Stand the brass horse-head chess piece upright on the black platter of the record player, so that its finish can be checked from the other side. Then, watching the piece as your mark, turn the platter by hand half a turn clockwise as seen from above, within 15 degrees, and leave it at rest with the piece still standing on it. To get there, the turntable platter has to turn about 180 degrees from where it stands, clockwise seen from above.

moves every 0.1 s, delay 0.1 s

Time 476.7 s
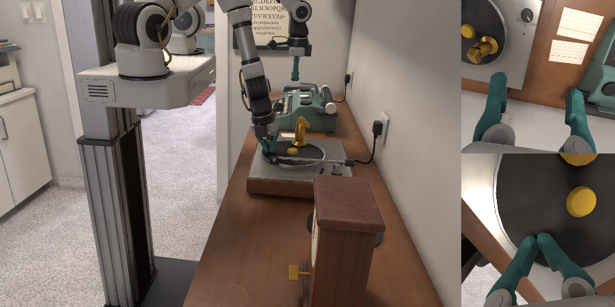C524 R532606500524597509589482458000e493483504 L555560545500600500518500598072e498454546

R504501524
R507501522
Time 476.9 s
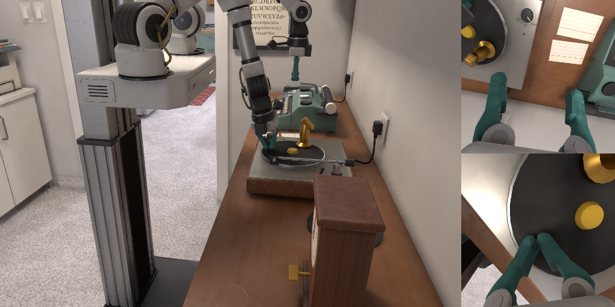C524 R533606505524597509589482458000e494482503 L555560544500600500518500598072e498454546

R510501521
R513501519
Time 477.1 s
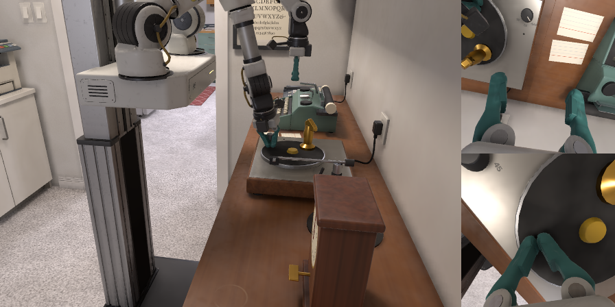C524 R535606510524597509589482458000e496482501 L555560544500600500518500598072e498454546

R515501517
R518501515
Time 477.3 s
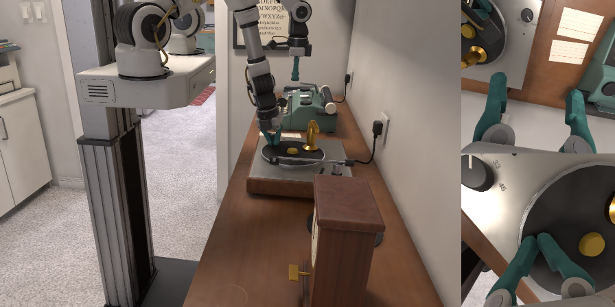C524 R539606514524597509589482458000e501483496 L555560544500600500518500598072e498454546

R520501512
R522501509
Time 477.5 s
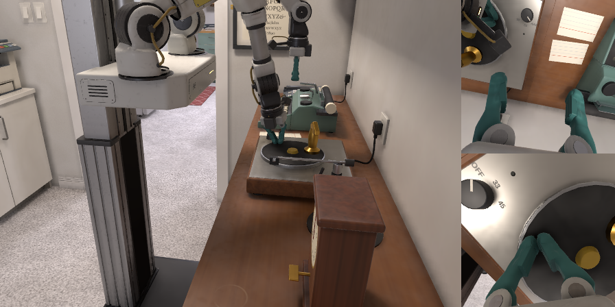C524 R543606517524597509589482458000e505485490 L555560544500600500518500598072e498454546

R523501506
R524501502
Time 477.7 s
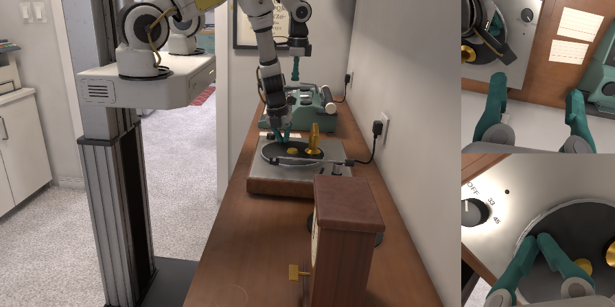C524 R548606518524597509589482458000e509488485 L555560545500600500518500598072e498454546

R524501498
R524501494
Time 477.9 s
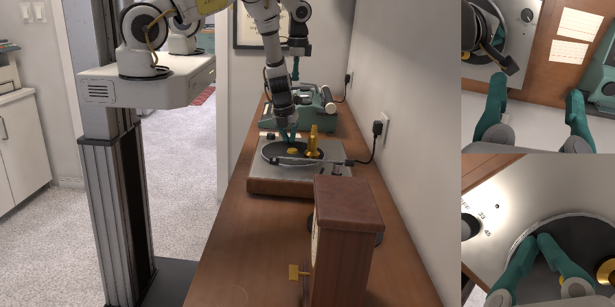C524 R553606518524597509589482458000e512490481 L555560545500600500518500598072e498454546

R523501492
R519501491
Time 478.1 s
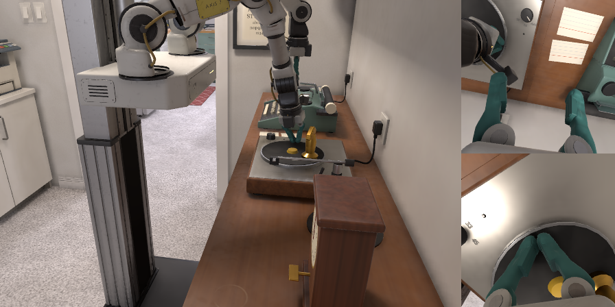C524 R558606517524597509589482458000e514493478 L555560545500600500518500598072e498454546

R513501491
R508501492
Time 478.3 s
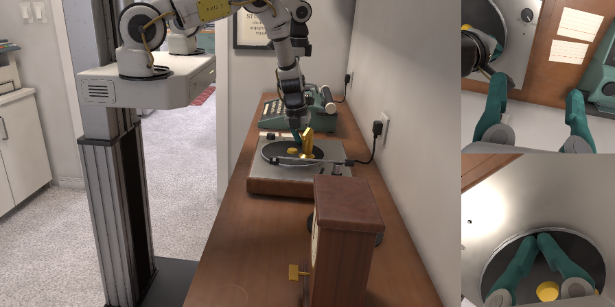C524 R561606516524597509589482458000e515495475 L555560544500600500518500598072e498454546

R504501494
R502501496
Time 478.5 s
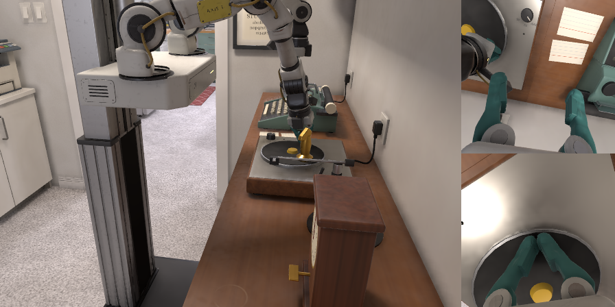C524 R562606515524597509589482458000e515495474 L555560545500600500518500598072e498454546

hold
hold
